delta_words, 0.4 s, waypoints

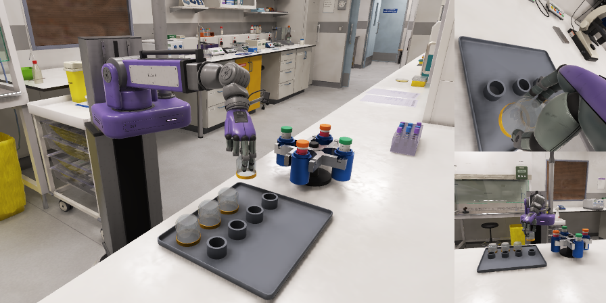R 49 346 792, 0 100 0, 12 0 -99, 45, tips 15 17 122, 23 77 123, 5 76 123, -8 30 72, -17 31 63. Base. Camera 454, 0 37 93, 100 0 0

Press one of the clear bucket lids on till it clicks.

R right 50 up 70 away 40 tipright 1 close 14t503535488i499484497m500477493r500498494l500499496 B500500500
